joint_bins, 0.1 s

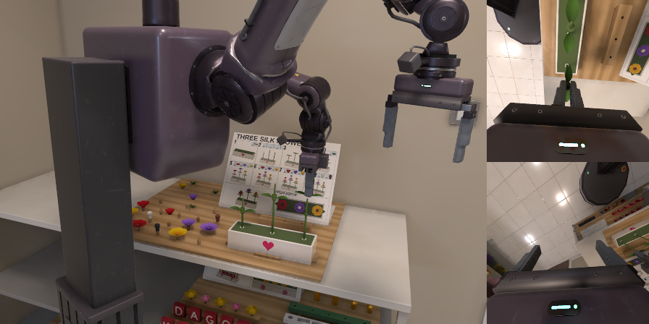R joints 27 138 -18 125 -77 43 111, 291 -440 457, 0 0 -100, 0 100 0, 110. L joints 100 -6 -114 73 -69 16 105, 482 -81 221, 0 0 -100, 91 42 0, 8. Torso joints 834. Base. Camera -395 -692 622, 68 68 -29, 71 -70 3

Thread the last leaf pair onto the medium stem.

128 128 128 128 128 128 128 255 130 128 129 127 126 130 126 13 128 128 128 128
